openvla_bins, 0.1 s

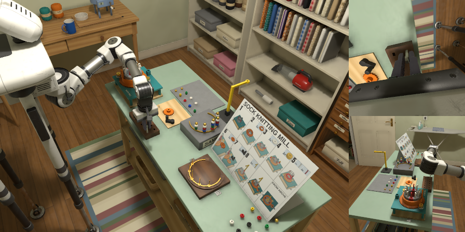R -134 52 1402, 0 72 69, -86 35 -37, 12. Base. Camera 1083, 0 -72 -69

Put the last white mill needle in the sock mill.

128 128 128 128 128 128 4 128 128 128
